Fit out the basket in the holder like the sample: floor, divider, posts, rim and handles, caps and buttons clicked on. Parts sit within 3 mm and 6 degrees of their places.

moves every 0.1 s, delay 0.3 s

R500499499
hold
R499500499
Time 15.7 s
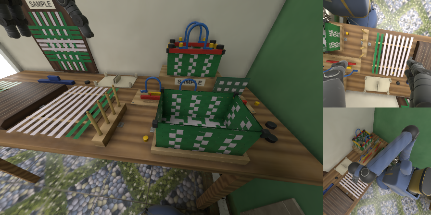C540 R426506335499600500400499505152t500408677i515590678m485590678e530429285

Re501498505
hold
Re504495510
R500500498e504494512
Re505492513
Re505493513
Re505492514
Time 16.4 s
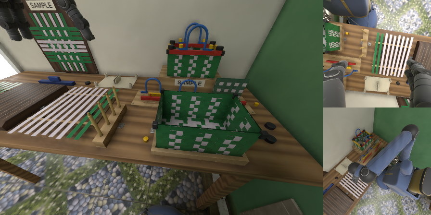C540 R426508335499600500400499504152t500408677i515590678m485590678e530430287

Re505490516
Re505490517
R500500499e505489517
Re504489517
Re504488517
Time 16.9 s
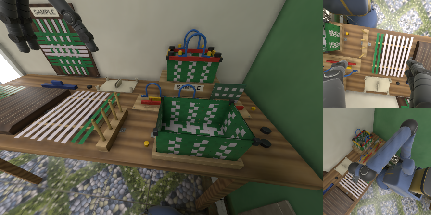C540 R426515335499600500400499504152t500408677i515590678m485590678e533433293

Re503489518
Re503489517
Re503489516
Re502489515
Re502489515
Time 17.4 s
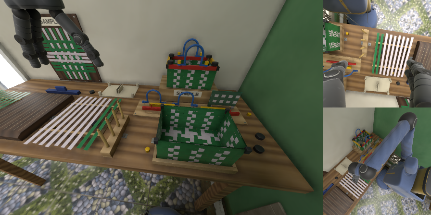C540 R426526335499600500400499505152t500408677i515590678m485590678e535437301

Re501489515
Re501489515
Re501489515
Re501489514
R500499498e500489513
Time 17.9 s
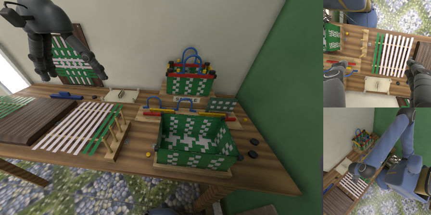C540 R426537335499600500400499505152t500408677i515590678m485590678e536441309

Re500489513
Re499489513
Re499489513
Re499490513
Re499490512
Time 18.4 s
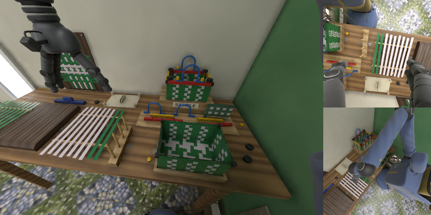C540 R426549335499600500400499505152t500408677i515590678m485590678e536446316

Re498490512
R499498498e498490511
Re498491509
Re499493508
Re499496507
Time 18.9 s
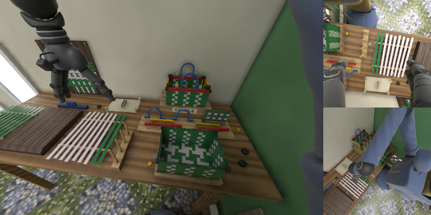C540 R426560335499600500400499505152t500408677i515590678m485590678e535451322

Re500496505
hold
Re500498503
hold
hold
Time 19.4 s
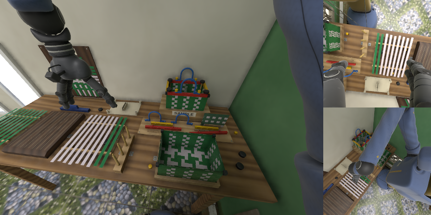C540 R426566335499600500400499505152t500408677i515590678m485590678e535454324

hold
hold
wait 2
Re499499503
hold
Re499497505
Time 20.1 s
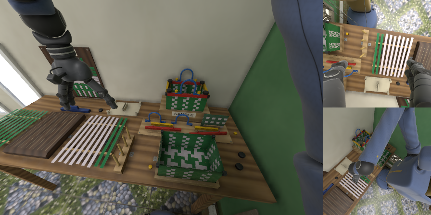C540 R426567335499600500400499505152t500408677i515590678m485590678e535455325

Re499497506
Re499495507
R500500499e498495507
Re498494507
Re498493508
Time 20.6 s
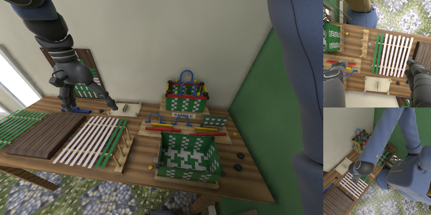C540 R426571334499600500400499505152t500408677i515590678m485590678e534456327

Re497493509
Re497492509
Re496492509
Re496491510
R499500498e496491510
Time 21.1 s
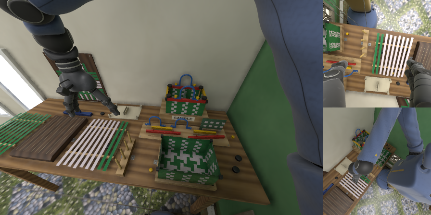C540 R426578335499600500400499505152t500408677i515590678m485590678e533460329

Re496491510
Re496491510
Re496491510
Re496491510
Re496491509
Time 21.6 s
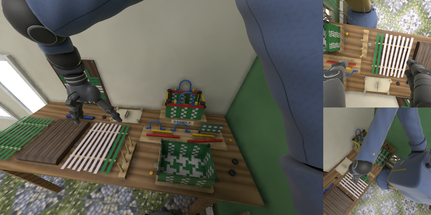C540 R426588334499600500400499505152t500408677i515590678m485590678e531465334

Re496492509
Re496492509
Re495491509
Re495491509
R500499498e495492509
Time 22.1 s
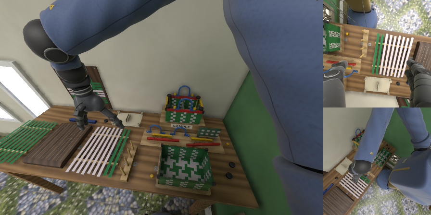C540 R426600334499600500400499505152t500408677i515590678m485590678e528471338

Re496492508
Re496492508
Re495492508
R499498499e495491508
Re495492507
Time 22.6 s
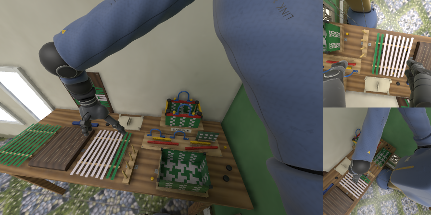C540 R426612334500600500400500505152t500408677i515590678m485590678e524478343

Re496493507
Re497494506
R501498499e498495505
Re498496504
Re499497504
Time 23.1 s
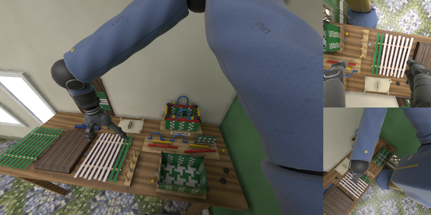C540 R426622334500600500400500505152t500408677i515590678m485590678e522484345

R499498499
Re499499502
hold
hold
hold
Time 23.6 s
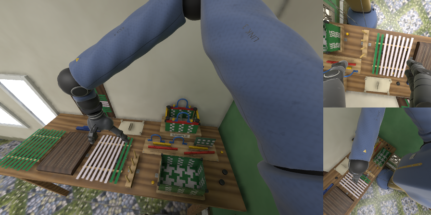C540 R426628334499600500400500505152t500408677i515590678m485590678e520488347

hold
hold
B499502499
B498508497
B496517493
R497499498 B493525489
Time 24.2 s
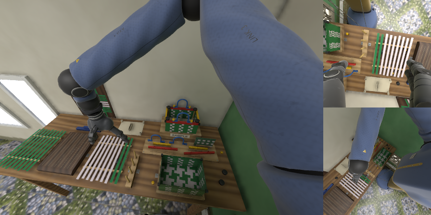C540 R426629334499600500400499505152t500408677i515590678m485590678e520488347

B491533486
B489541483
B487548480
B486553478
B485559476
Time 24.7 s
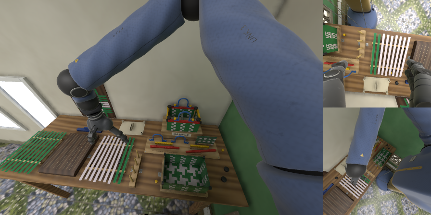C540 R425628334499600500400499505152t500408677i515590678m485590678e519488347

B484563474
B483567472
B482568472
B482569472
B482569472
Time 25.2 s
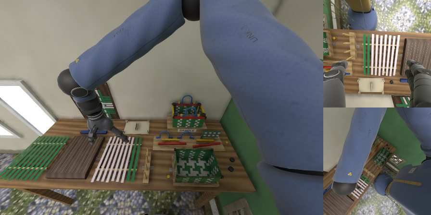C540 R425628334499600500400499505152t500408677i515590678m485590678e519488347

B482569471
B483566472
B484562474
B485558477
B487552479
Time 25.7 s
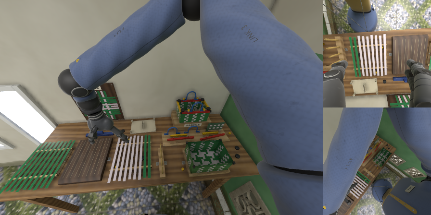C540 R426628334499600500400499505152t500408677i515590678m485590678e520488347

B488547481
B489539483
B491531487
B494523491
B496515494
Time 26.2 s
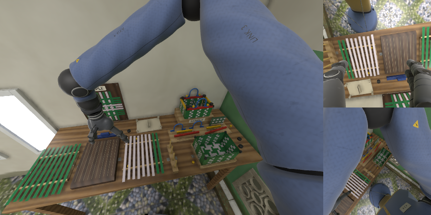C540 R426629334500600500400500505152t500408677i515590678m485590678e521488347

hold
hold
hold
hold
hold
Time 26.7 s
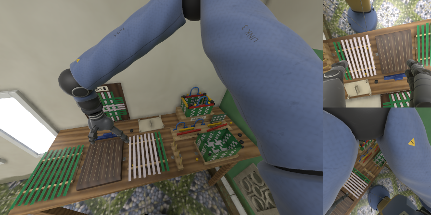C540 R426629334500600500400500505152t500408677i515590678m485590678e521488347

hold
hold
hold
hold
R503497506t500508500i500492500m500492500
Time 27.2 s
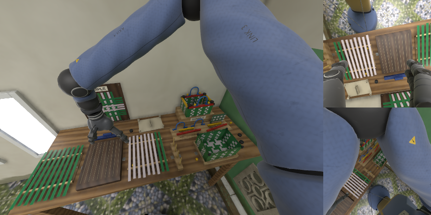C540 R426628334499600500400499505152t500408677i515590678m485590678e520488347

R506496514500499500500t500512500i500488500m500488500
R511504526500498500500t500511500i500489500m500489500
R516514534500497500500t500509499i500490499m500490499e514509509
R518521540500497500500t500507499i500489499m500489499e514512510
R518522542500497500500t500506500i500489500m500489500e512514510
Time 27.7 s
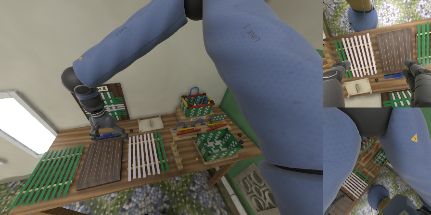C540 R427628338499600500400499504141t500417677i515581679m485581679e522488347

R518523542501497500500t500506500i500488500m500488500
R518523542501497500500t500507500i500487500m500487500
R519524542501496500500t500508500i500488500m500488500e511518511
R519524542501496500500t500508500i500488500m500488500e509516509
R519524542501496500500t500508500i500488500m500488500e508517509
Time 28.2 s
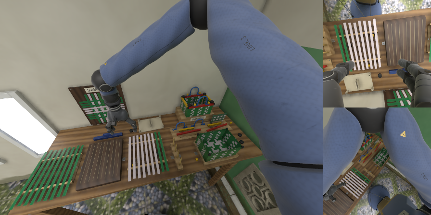C540 R437639360500600499400500498114t500428677i515565678m485565678e529494352

R518524543501496500500t500509500i500488500m500488500e507518509
R517523543501496500500t500509500i500488500m500488500e505519509
R518523542501496500500t500510500i500488500m500488500e506523510
R518523542501496500500t500510500i500488500m500488500e513534514
R518524542501496500500t500511500i500488500m500488500e512536514
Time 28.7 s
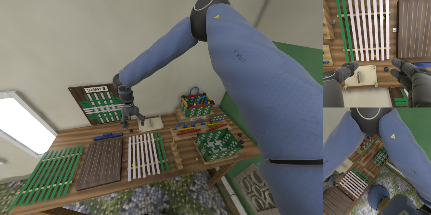C540 R447653383500600499400500491084t500440677i515547678m485547678e534502357

R518524543501497500500t500512500i500488500m500488500e511537513
R517523543501497500500t500512500i500495500m500495500e509538512
R517523542501496500500t500512500i500495500m500495500e509540511
R517523541501496500500t500512500i500498500m500498500e506539509
R517523539501497500500t500503499i500497499m500497499e502536507
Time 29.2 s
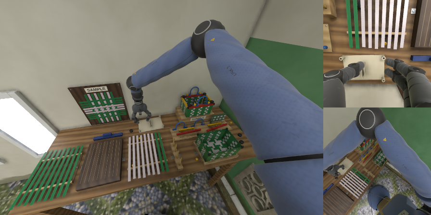C540 R457666406500600499401500484051t500456677i515529678m485529678e539517363

R514523535502498500500t500513496i500489497m500489497e501541507
R511523528502498500500t500502500i500499500m500499500e498536505
R508522519501498500500t500514497i500492498m500492498e495530503
R503518511t500499502i500505502m500505502e495527502
R501514505e500528502
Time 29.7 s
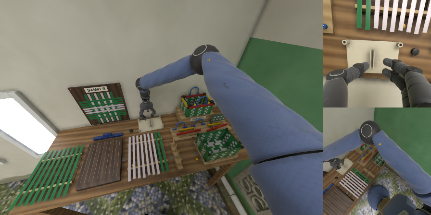C540 R467680427500600499402499478026t500473675i515521676m485521676e542540367

R500508501e499519501
Rt500498501e497509500
hold
hold
hold
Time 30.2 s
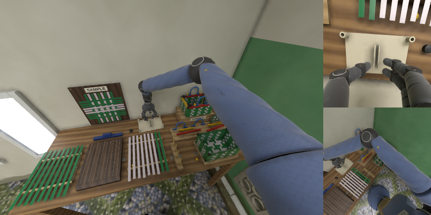C540 R469687431500600500403499477031t500472676i515526678m485526678e543549368

hold
R499498498
R498498498
R498498498
hold
hold
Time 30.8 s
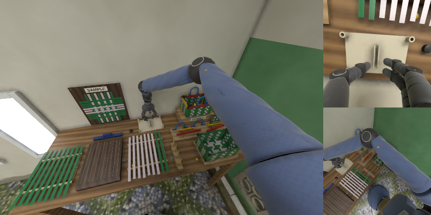C540 R469687431500600500403500477031t500472677i515526678m485526678e543548368

hold
R503504492
R507511487500500499500
R506518489
R502522496
R499520499
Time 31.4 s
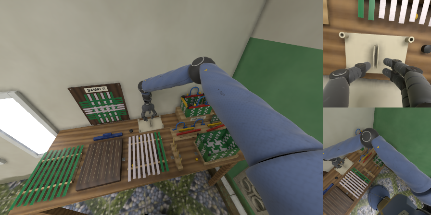C540 R469688429500600500403500477031t500472677i515526678m485526678e545549368

R498514499
R499506499
hold
hold
hold
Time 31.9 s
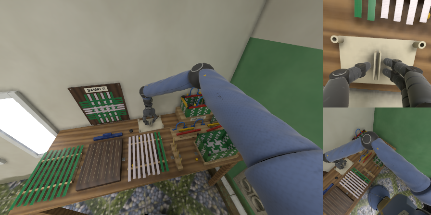C540 R470697427500600500403500477031t500472677i515526678m485526678e544555368

Rt500505500i500495500m500495500
Ri500494500m500494500
Rt500505500
Rt500505500i500494500m500494500
Rt500505500i500494500m500494500
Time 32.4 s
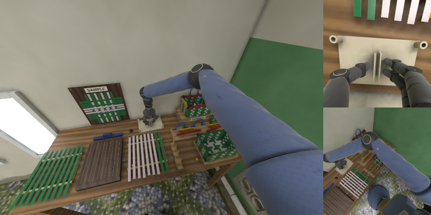C540 R470698427500600500403500477028t500474677i515524678m485524678e544556369

Rt500505500i500494500m500494500
Rt500501500i500498500m500498500
Rt500507497i500494498m500494498
Rt500515493i500489495m500489495
Rt500520491i500485493m500485493
hold
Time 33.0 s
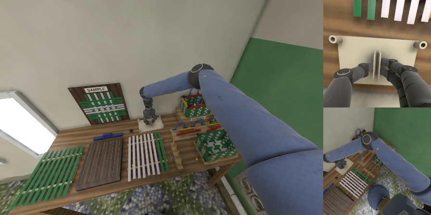C540 R470698427500600500403500477015t500480677i515517679m485517679e544556369

Rt500519492i500485494m500485494
R499497499
R499493499
R499488499
R499484499
R499482500
R499488499
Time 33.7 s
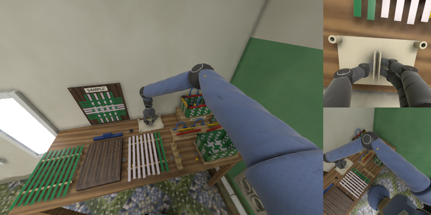C540 R470697427500600500403500477012t500481676i515516678m485516678e544555368

R500495499
hold
hold
R500487498
R503474496e504483499
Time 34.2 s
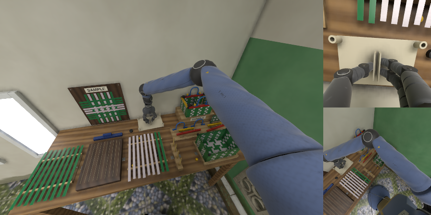C540 R470692427500600500403500477012t500481676i515516678m485516678e545552369

R511462494e516473499
R519459489e527470498
R530459486500501500500e537469497
R537468481
R543474479
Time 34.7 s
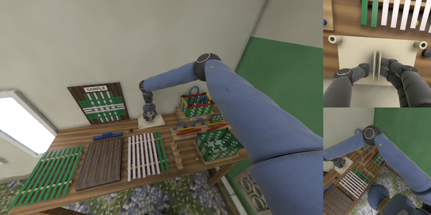C540 R472682426500600500403500477012t500481676i515516678m485516678e550543368

R545481477
R547486476e548487491
R547489476e547487489
R547491476e547488487
R548491476499501500500e546492486
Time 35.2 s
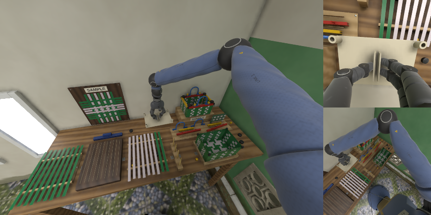C540 R492668417500600501403500478012t500481676i515516678m485516678e573530365

R549491476e547493484
R548491476e546493482
R548491476e545493480
R547492476e543494479
R547491477e543494477
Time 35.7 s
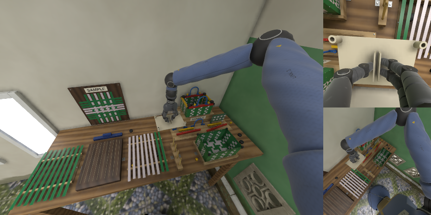C540 R517663404500600501402500478012t500481676i515516678m485516678e599523357

R547491476e545495474
R547491477e545496472
R548491476e544496470
R548491476500501499500e543497468
R547491476e542497466
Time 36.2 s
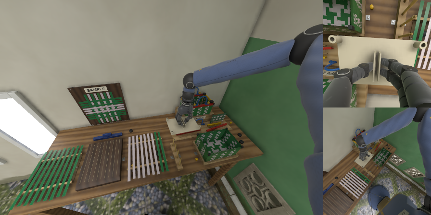C540 R542660392499600501402500478012t500481676i515516678m485516678e623519345

R547491476499501500500e539498465
R546491477e539500463
R548491476e539501460
R546492476e539506459
R544493477e543524457
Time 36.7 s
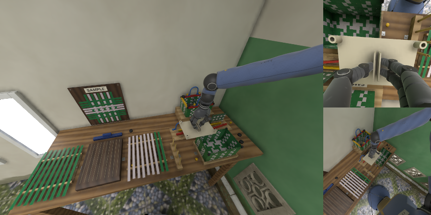C540 R567656380499600501402499480012t500481676i515516678m485516678e645516327

R540496479e543539458
R535503483
R526509488
R513512493
R504512496
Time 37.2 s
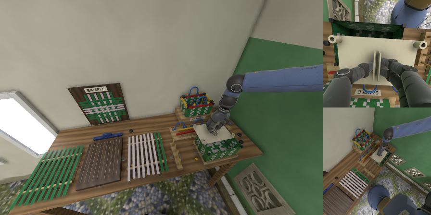C540 R591653368499600500402499480012t500481676i515516678m485516678e667525304

R499507498
hold
hold
hold
R500498498
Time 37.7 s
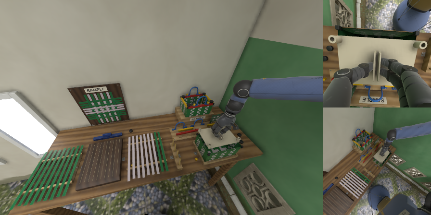C540 R598659365499600500402499480012t500481676i515516678m485516678e672531299

R500499496
R500500495
R501500494
R501500494
R501499494
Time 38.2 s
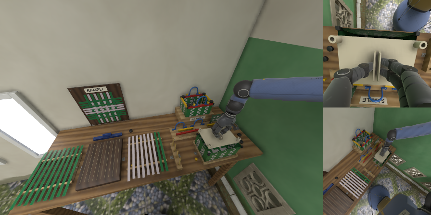C540 R599660364499600500402499480012t500481676i515516678m485516678e672531298

R501499494
R501500494
R501500494
R501500494
hold
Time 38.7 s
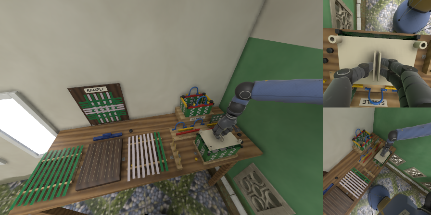C540 R599660362499600500402499480012t500481676i515516678m485516678e673532296

R499500497
R499500498
R499501499
hold
R499500499
